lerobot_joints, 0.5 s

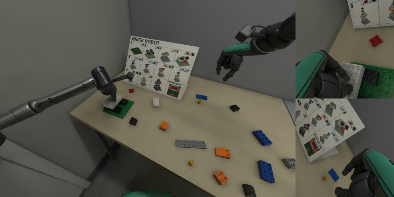R joints 95 79 -74 117 77 -73 33, 486 -308 244, 0 -1 -100, 100 10 0, 15, tips 15 25 125, 15 68 125, 6 44 75, -10 40 67, -22 39 60. L joints 67 42 -70 103 34 -84 76, 555 158 66, 1 -1 -100, -95 -33 0, 0, tips 15 -35 125, 16 -57 125, 6 -44 74, -10 -40 66, -21 -40 60. Torso joints 278. Base. Head -2 40. Camera 121 -4 485, 71 -3 -70, -4 -100 0
{"right_j1.pos": 94.7, "right_j2.pos": 79.5, "right_j3.pos": -73.8, "right_j4.pos": 116.6, "right_j5.pos": 77.1, "right_j6.pos": -72.8, "right_j7.pos": 32.8, "right_grip.pos": 16, "right_thumb_x.pos": 14.7, "right_thumb_y.pos": 25.2, "right_thumb_z.pos": 124.7, "right_index_x.pos": 14.7, "right_index_y.pos": 67.9, "right_index_z.pos": 125.2, "right_middle_x.pos": 6.4, "right_middle_y.pos": 43.5, "right_middle_z.pos": 74.7, "right_ring_x.pos": -10.0, "right_ring_y.pos": 40.2, "right_ring_z.pos": 66.6, "right_little_x.pos": -21.7, "right_little_y.pos": 39.2, "right_little_z.pos": 60.0, "left_j1.pos": 66.6, "left_j2.pos": 42.4, "left_j3.pos": -69.9, "left_j4.pos": 103.1, "left_j5.pos": 34.3, "left_j6.pos": -84.2, "left_j7.pos": 75.9, "left_grip.pos": 0, "left_thumb_x.pos": 15.1, "left_thumb_y.pos": -34.8, "left_thumb_z.pos": 124.6, "left_index_x.pos": 16.1, "left_index_y.pos": -56.6, "left_index_z.pos": 125.3, "left_middle_x.pos": 6.2, "left_middle_y.pos": -43.5, "left_middle_z.pos": 74.1, "left_ring_x.pos": -9.8, "left_ring_y.pos": -40.5, "left_ring_z.pos": 66.1, "left_little_x.pos": -21.5, "left_little_y.pos": -39.5, "left_little_z.pos": 59.8, "t1.pos": 277.7, "forward.pos": 0.0, "left.pos": 0.0, "turn_left.pos": 0.0, "pan.pos": -2.1, "tilt.pos": 39.8}

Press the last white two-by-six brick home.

{"right_j1.pos": 94.6, "right_j2.pos": 78.6, "right_j3.pos": -73.9, "right_j4.pos": 115.7, "right_j5.pos": 77.0, "right_j6.pos": -72.9, "right_j7.pos": 32.7, "right_grip.pos": 16, "right_thumb_x.pos": 14.4, "right_thumb_y.pos": 25.0, "right_thumb_z.pos": 124.7, "right_index_x.pos": 14.4, "right_index_y.pos": 68.0, "right_index_z.pos": 125.1, "right_middle_x.pos": 5.5, "right_middle_y.pos": 43.4, "right_middle_z.pos": 74.1, "right_ring_x.pos": -10.1, "right_ring_y.pos": 40.0, "right_ring_z.pos": 66.9, "right_little_x.pos": -21.5, "right_little_y.pos": 39.2, "right_little_z.pos": 60.0, "left_j1.pos": 64.9, "left_j2.pos": 41.7, "left_j3.pos": -71.0, "left_j4.pos": 101.0, "left_j5.pos": 33.0, "left_j6.pos": -82.2, "left_j7.pos": 76.1, "left_grip.pos": 1, "left_thumb_x.pos": 15.0, "left_thumb_y.pos": -36.0, "left_thumb_z.pos": 124.5, "left_index_x.pos": 15.0, "left_index_y.pos": -60.1, "left_index_z.pos": 126.1, "left_middle_x.pos": 6.1, "left_middle_y.pos": -43.5, "left_middle_z.pos": 74.4, "left_ring_x.pos": -9.8, "left_ring_y.pos": -40.0, "left_ring_z.pos": 66.5, "left_little_x.pos": -21.0, "left_little_y.pos": -39.0, "left_little_z.pos": 60.0, "t1.pos": 276.9, "forward.pos": 0.1, "left.pos": 0.0, "turn_left.pos": 0.0, "pan.pos": -2.1, "tilt.pos": 39.8}
